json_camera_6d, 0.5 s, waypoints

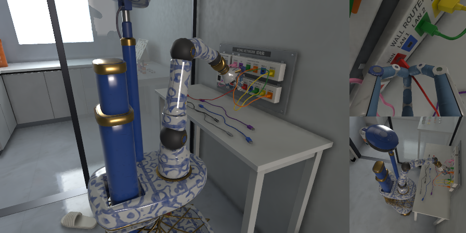R 368 -162 1221, 68 54 49, -58 81 -8, 1, tips 0 -6 130, 9 4 133, -9 4 133. Base. Camera 443, -1 -92 -39
{"arm": {"position": [0.368, -0.162, 1.221], "rotation": [0.441, 0.237, -0.866, -0.584, 0.808, -0.077], "gripper": 0.001, "thumb": [0.000, -0.006, 0.130], "index": [0.009, 0.004, 0.133], "middle": [-0.009, 0.004, 0.133]}, "base": [0.000, 0.000, 0.000]}

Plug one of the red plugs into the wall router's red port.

{"arm": {"position": [0.377, -0.162, 1.225], "rotation": [0.442, 0.236, -0.865, -0.583, 0.809, -0.077], "gripper": 0.000, "thumb": [0.000, -0.002, 0.127], "index": [-0.002, -0.001, 0.124], "middle": [0.003, -0.002, 0.124]}, "base": [0.000, 0.000, 0.000]}
